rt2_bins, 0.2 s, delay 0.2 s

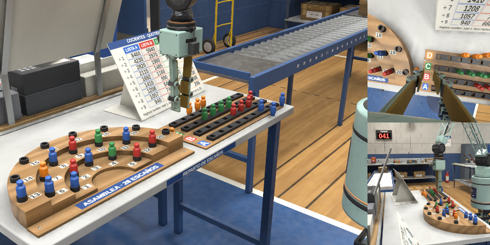R 619 292 960, 0 2 -100, 0 -100 -2, 34. Base. Camera -308 1374 1487, 59 -71 -39, -76 -64 0

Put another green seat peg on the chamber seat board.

0 130 92 124 128 128 128 206 128 128 128
